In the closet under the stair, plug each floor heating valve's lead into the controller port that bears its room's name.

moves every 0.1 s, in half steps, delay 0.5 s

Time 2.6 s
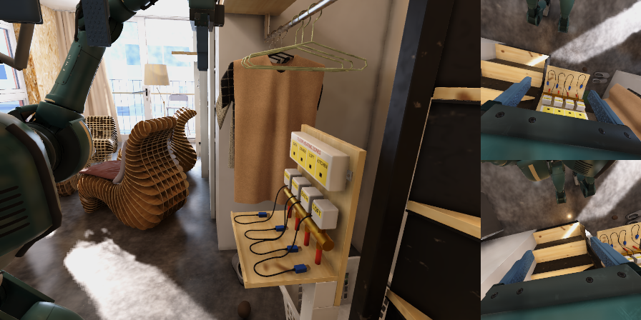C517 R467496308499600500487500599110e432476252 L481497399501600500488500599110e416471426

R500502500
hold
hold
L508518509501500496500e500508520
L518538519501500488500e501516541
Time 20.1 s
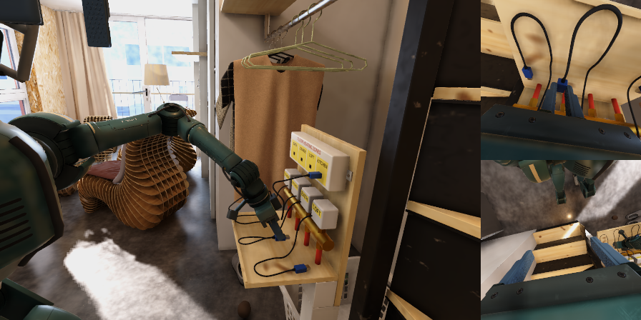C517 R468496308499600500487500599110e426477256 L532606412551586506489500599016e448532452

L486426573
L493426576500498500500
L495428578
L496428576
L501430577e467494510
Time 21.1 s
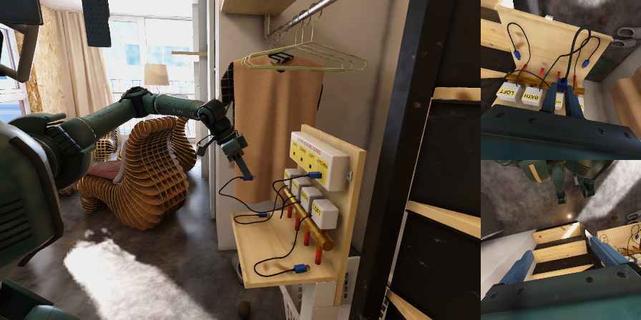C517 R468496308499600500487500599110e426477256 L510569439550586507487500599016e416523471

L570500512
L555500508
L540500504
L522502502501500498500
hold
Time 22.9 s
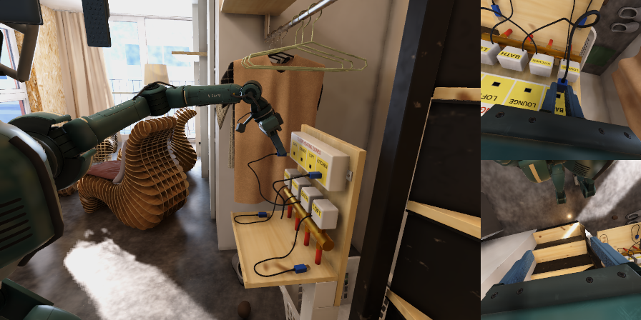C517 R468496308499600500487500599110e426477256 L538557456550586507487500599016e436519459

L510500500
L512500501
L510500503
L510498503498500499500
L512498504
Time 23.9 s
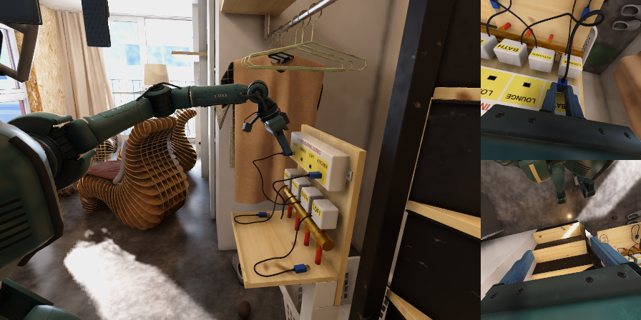C517 R467496308499600500487500599110e426477256 L543557457550586507486500599016e441520455

L519498505502500491500
L521498506
hold
L519498505
L515498504501498496500
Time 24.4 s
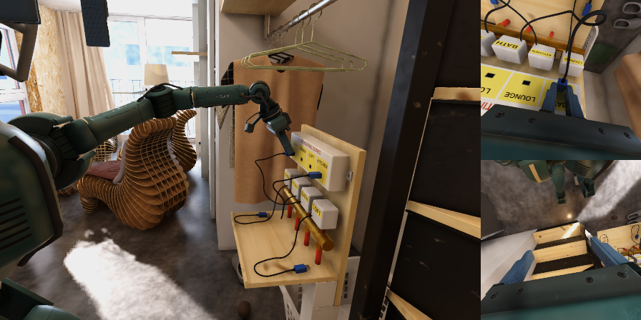C517 R467496308499600500487500599110e426477256 L545557457551586507486500599016e442520454

L510498503
L508498503501500498500
L503498502
L499498502501500498500
L497498500500500500500
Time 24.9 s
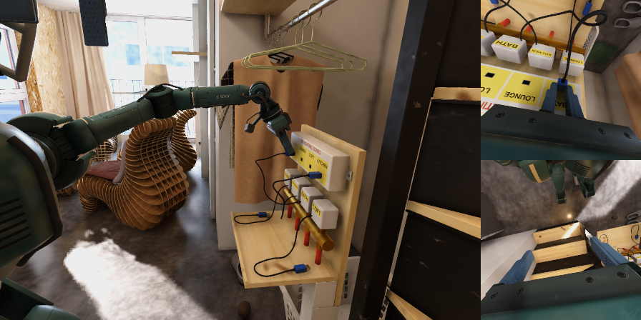C517 R467496308500600500487500599110e426477256 L545557457551586507486500599016e443521454

hold
hold
L497498500500498500511
hold
L499500502500500500500
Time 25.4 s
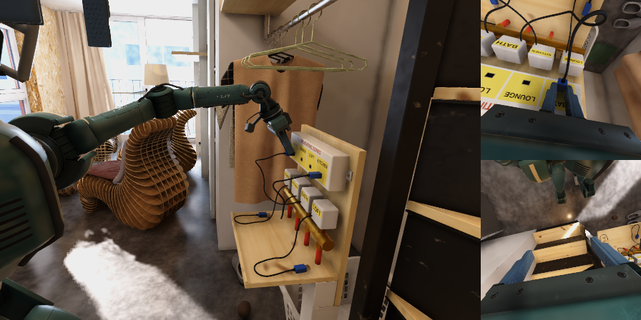C517 R468496308499600500488500599110e426477256 L545557457551586507487500599016e442520454

L500502500
hold
hold
hold
hold
L483482499e484484508
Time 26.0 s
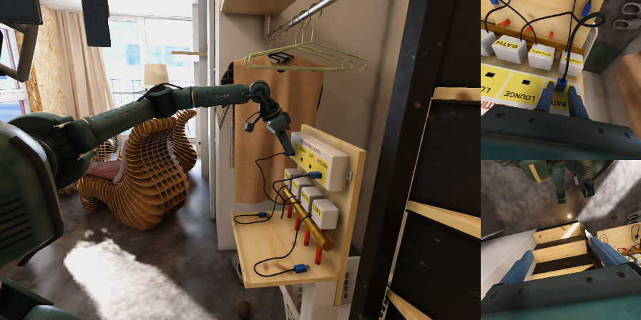C517 R467496308499600500487500599110e426477256 L544557457551586507486500599027e442520454

L461468495
L435472492
L417488493
L403498494
L398506494
L403524494
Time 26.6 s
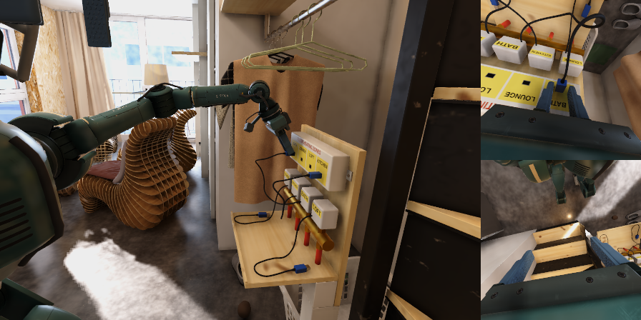C517 R468496308499600500487500599110e426477256 L543556457551586507486500599027e441519455

L412542499499502502500e422534538
L433568504498504503500e436536529
L455588508499506502500
L479600511500506503500
L494602513500506503500
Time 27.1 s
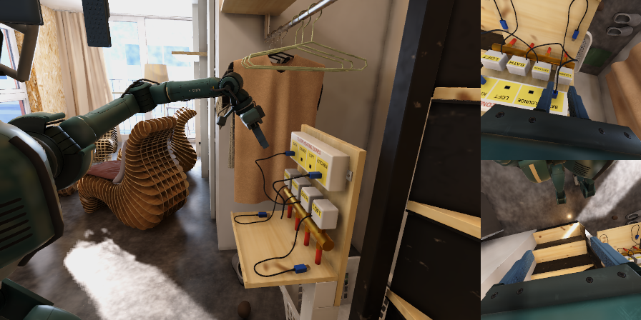C517 R467496308499600500487500599110e426477256 L521552455551586508486500599027e420519468

L500602513499506502500
L503602515500506500500
L512600517500504500500
L523592516500504500500
L543570513
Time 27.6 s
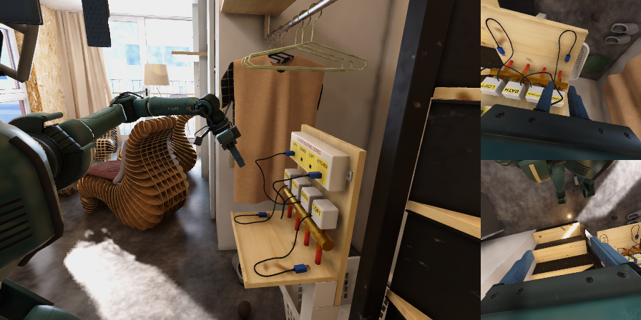C517 R467496308499600500487500599110e426477256 L505571457551586506489500599027e406529476

L559548513
L558530510
L545518507
L525508504
hold
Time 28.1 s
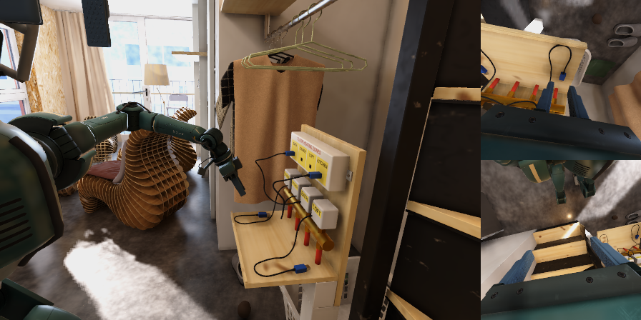C517 R467496308499600500487500599110e426477256 L508598461550586503494500600027e409536476

hold
hold
hold
L507512501
L515526504
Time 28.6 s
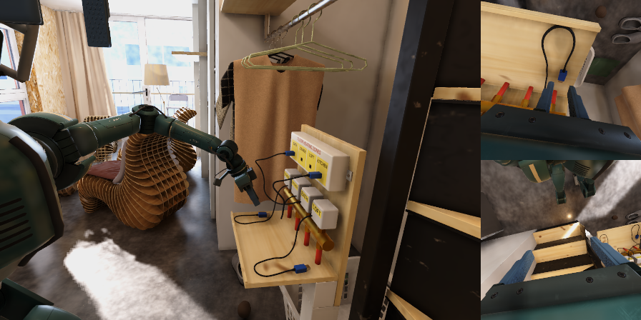C517 R468496308499600500487500599110e426477256 L521606463550586503495500600027e422537472

L519534505
L519536505
L514532501
L509528502
L506522502
L503516500
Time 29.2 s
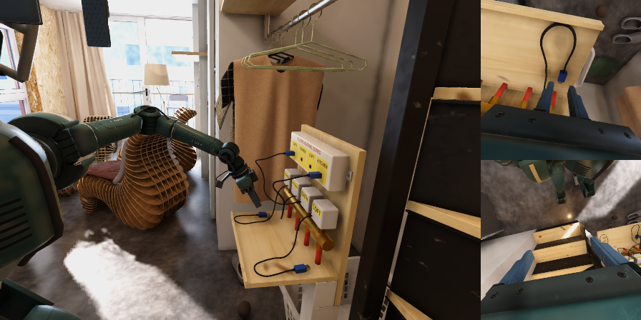C517 R467496308499600500487500599110e426477256 L522609464550586503494500600027e424538471

L503508500
hold
hold
L500500500500500500472
hold
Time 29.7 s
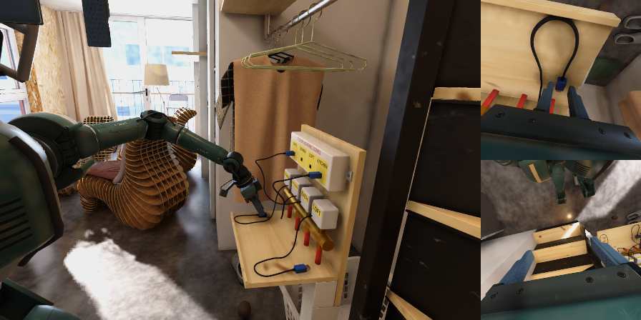C517 R467496308499600500487500599110e426477256 L526617464550586503495500600027e429541469

hold
hold
hold
hold
L493480499
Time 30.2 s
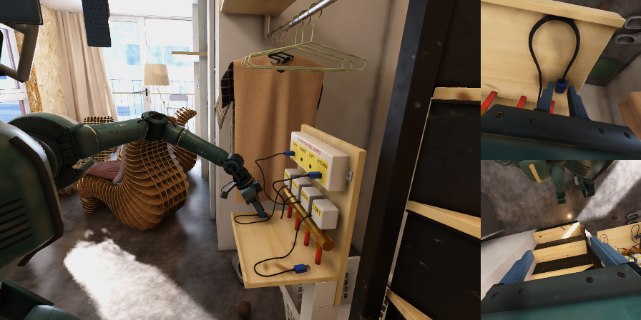C517 R467496308499600500487500599110e426477256 L526618464550586503494500600022e429542469

L484460498
L468448495500498500500
L453448491
L440442489500496500500
L436434485499494502500
L444426474
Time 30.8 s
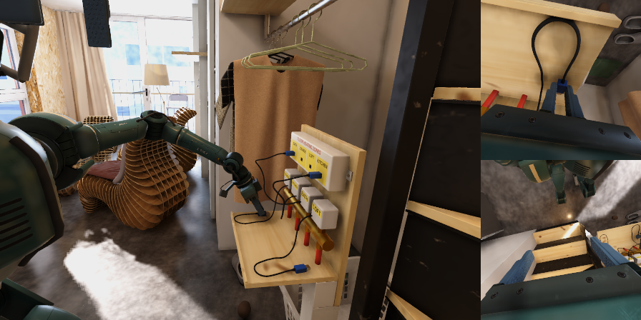C517 R468496308499600500487500599110e426477256 L525616464550586503495500600016e428541469

L461418462500496500500e461480507
L486416453500496500500
L502416448
L511416445499498502500
L513416444
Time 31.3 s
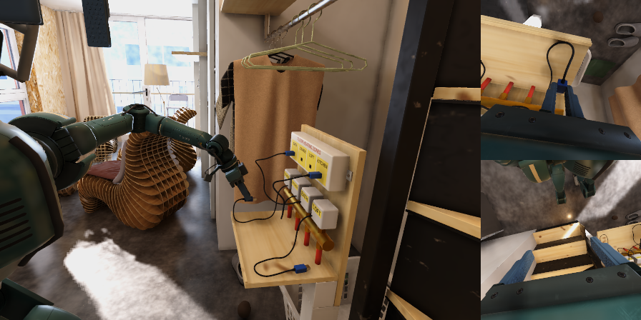C517 R467496308499600500487500599110e426477256 L511599461550586505491500600016e413537475

L518416445500498500500
L524420450500496500500e538452474
L547430460
L568444472
L583468489
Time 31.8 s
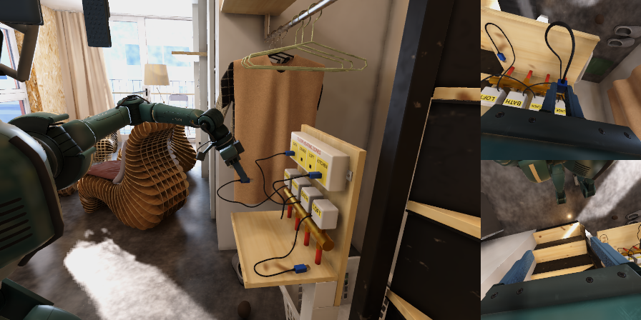C517 R468496308499600500487500599110e426477256 L509577448550586506488500599016e411530475

L586488504501500498500
L578496511
L565500511
L551500510
L538500507
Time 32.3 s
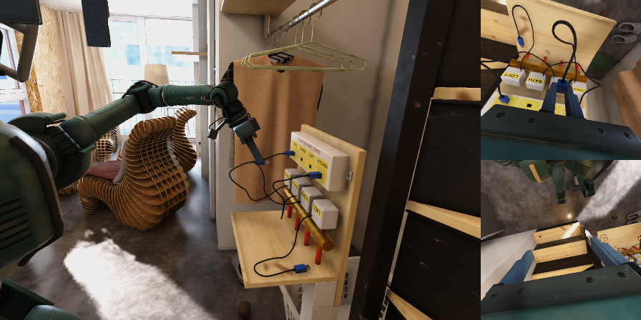C517 R467496308499600500487500599110e426477256 L521558437550587506486500599016e423519466

L520500503
hold
hold
hold
hold
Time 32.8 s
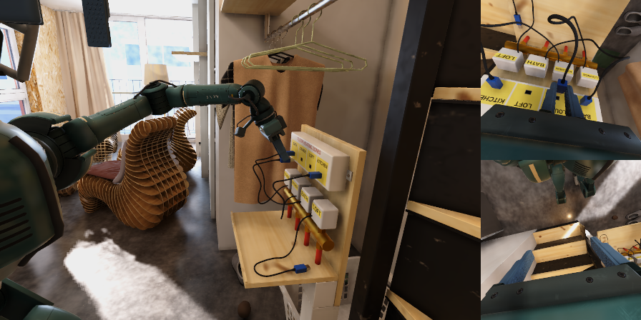C517 R468496308499600500487500599110e426477256 L538557439550586507486500599016e438518457

L504500501
L507500501
L510500500
L512500501
L512500501
L509498502
L509498502
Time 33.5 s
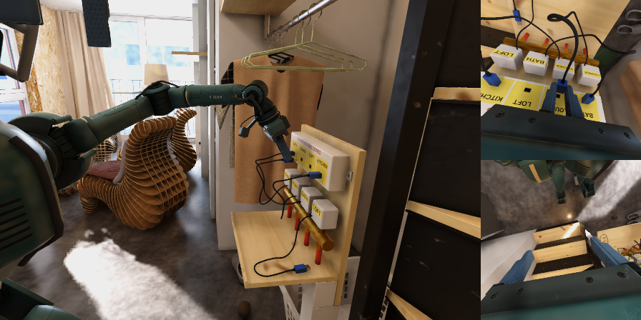C517 R467496308499600500487500599110e426477256 L540557439550586507486500599016e440518455

L509500502
L510502500e509494489
L512500501
L513500503
L513500503501498498500
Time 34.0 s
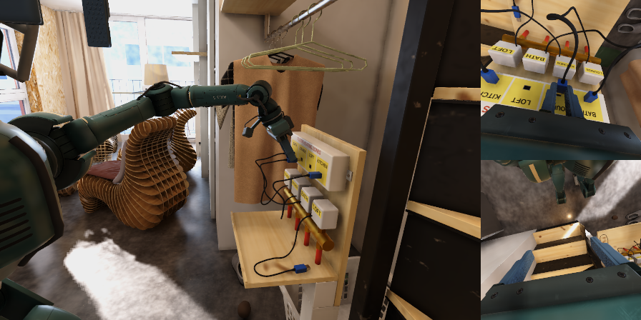C517 R468496308499600500487500599110e426477256 L543557439550586507486500599016e443519453

L513500503501498496500
L515502504502500494500
L519502505501500493500
L522502505501500493500
L523502506502500491500
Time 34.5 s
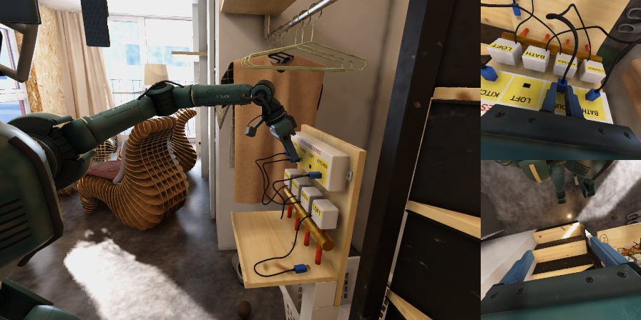C517 R467496308499600500487500599110e426477256 L545557440549587506486500599016e445518451

L519500505
L521500506
hold
L516500505501498493500
L513500503501498496500
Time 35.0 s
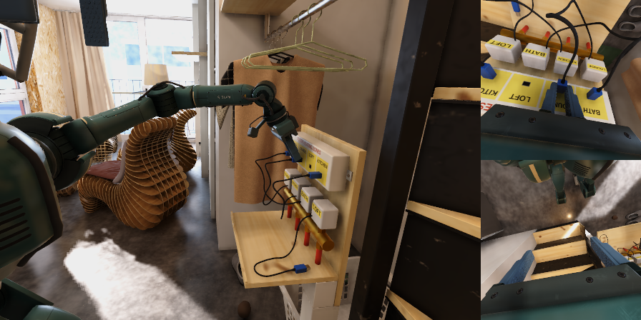C517 R467496308500600500487500599110e426477256 L547557440551586507486500599016e446519450

L509500502500498497500
L506500502500498497500
L502500501
L497500500500498500500
hold
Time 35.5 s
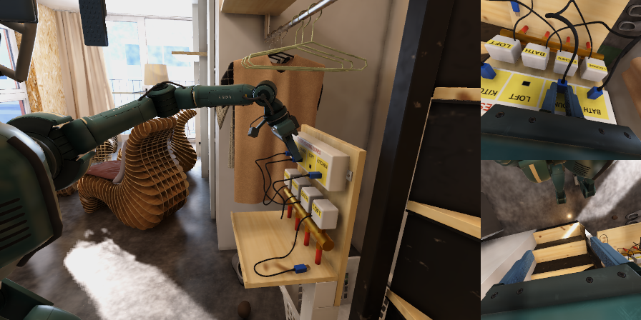C517 R467496308500600500487500599110e426477256 L547557440550586507487500599016e446519449

hold
hold
L497500500500500500511
hold
hold
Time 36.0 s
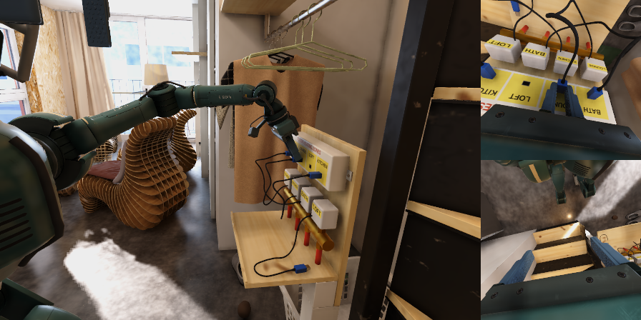C517 R468496308499600500488500599110e426477256 L547557440550586507486500599016e446519450

hold
hold
hold
L482484496
L463470492
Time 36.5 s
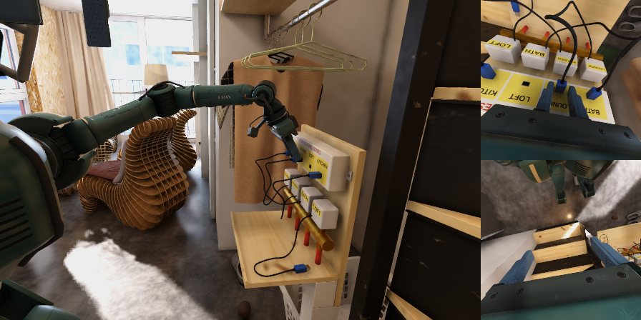C517 R468496308499600500487500599110e426477256 L546557440550586507486500599027e445519450

L442470477
L427486463
L419498454499500502500
L414504448
L416512442e457492525
L424524438e468490515
L440542435500498503500
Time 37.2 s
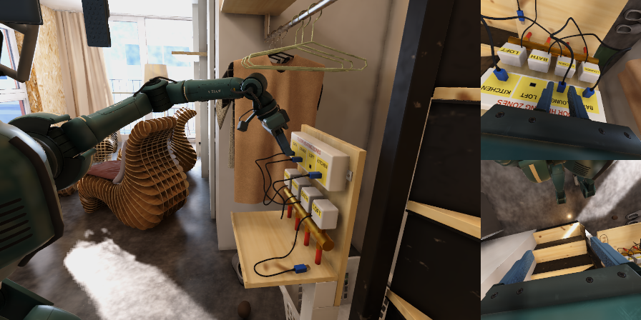C517 R467496308499600500487500599110e426477256 L537552436550586507486500599027e440516454

L456558433500496503500
L480572435499494502500
L496580441499494502500
L505582442500494500500
L510582442500494500500
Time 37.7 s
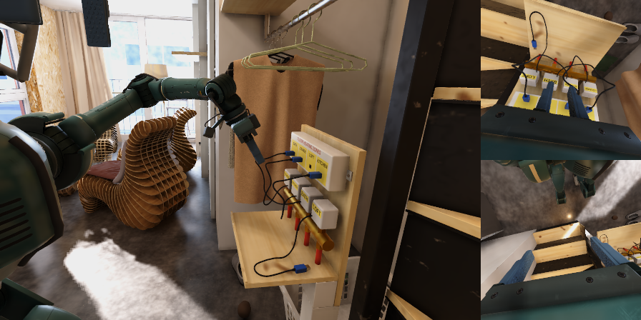C517 R467496308499600500487500599110e426477256 L516556422551586507486500599027e428513462

L511582445500494500500e557514456
L514582447500494500500e557518453
L521582448500494500500e560528450
L532578454500494500500e558534446
L553568468
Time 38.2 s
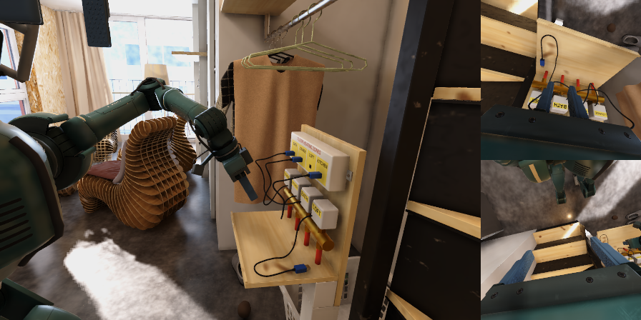C517 R467496308499600500487500599110e426477256 L513576405550586510480500598027e436515457

L572554486
L580538499
L578524508
L564514510
L547508509
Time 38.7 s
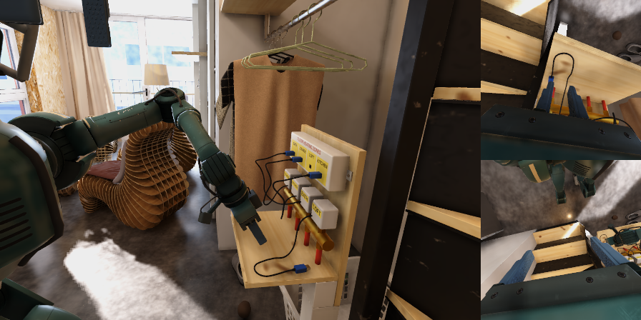C517 R468496308499600500487500599110e426477256 L519598391548586513475500597027e452521443

L526502505
hold
L500500500
hold
hold
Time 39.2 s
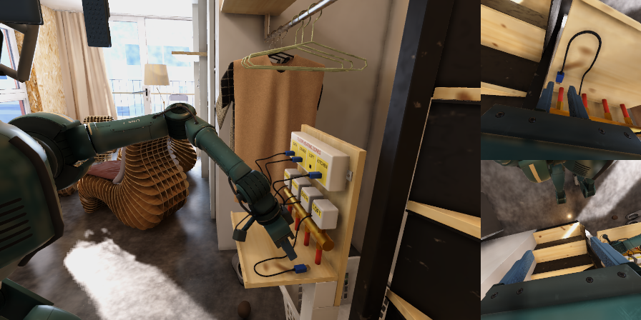C517 R468496308499600500487500599110e426477256 L538606391548587513474500597027e461531433

hold
L507512501
L515526504
L518536504498500499500
L518534504
L513532503
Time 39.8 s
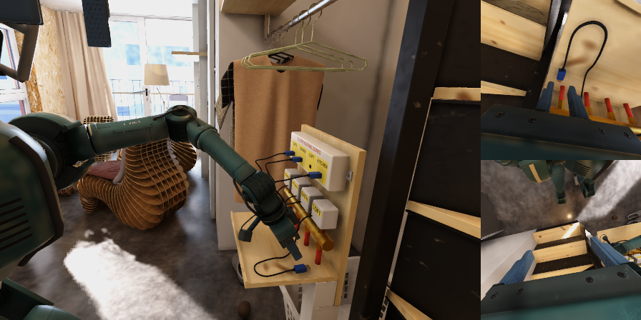C517 R468496308499600500487500599110e426477256 L540607391548587513475500597027e461533432

L509528502
L506522502
L504516501
L502510501
hold
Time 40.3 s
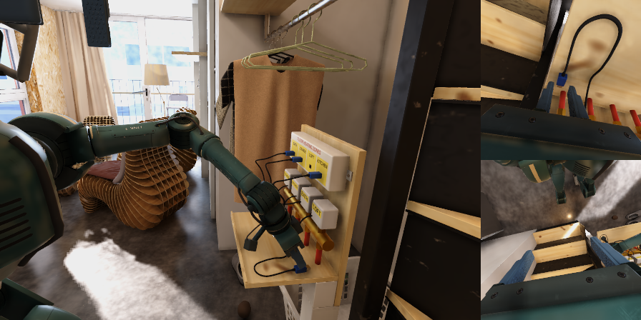C517 R467496308499600500487500599110e426477256 L544614392549586512474501597027e463537430

hold
L500498500500500500472
hold
hold
hold
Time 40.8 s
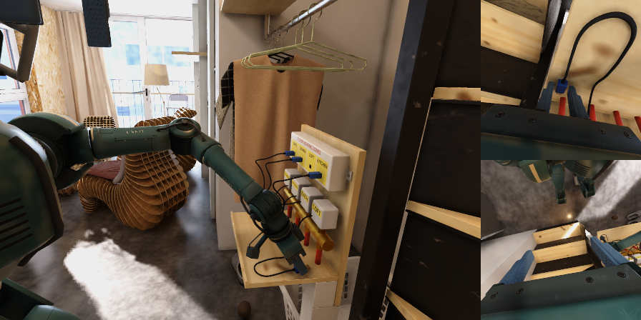C517 R468496308499600500487500599110e426477256 L545619393549586512474500597027e464541428

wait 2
L491480498
L481460498
L461448495500502500500
L439452490
L423450488502504501500e472446536
